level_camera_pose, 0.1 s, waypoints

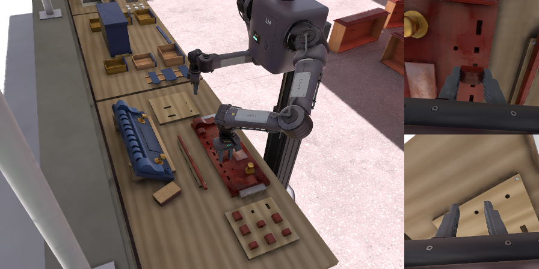R -24 1033 1475, 0 100 1, -7 1 -100, 37. L 113 1050 975, 0 100 0, -93 0 -38, 33. Base. Camera 1137, 1 68 73, 100 -1 0
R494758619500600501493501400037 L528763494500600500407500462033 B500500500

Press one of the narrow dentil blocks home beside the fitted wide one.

R494758619500600500493500400037 L519765514499600500407499462001
